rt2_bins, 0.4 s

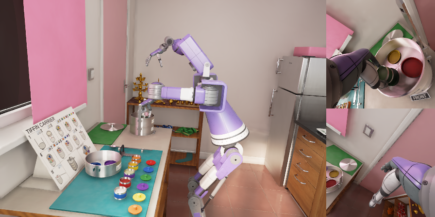R 464 -370 480, 0 0 -100, 100 0 0, 96, tips 15 -12 123, 21 106 124, 4 106 125, -13 107 122. L 480 -82 131, -5 24 -97, -98 -19 1, 30, tips 15 -15 124, 14 -75 125, 6 -44 63, -10 -43 56. Base. Camera 197 1581 623, 9 -97 -24, -99 -10 6

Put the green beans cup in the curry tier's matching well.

0 128 128 128 128 128 128 0 128 128 128 128 128 128 128 128 128 128 128 128 128 128 122 128 128 128 215 128 128 128 128 128 128 128 128 128 128 128 128 128 128 128
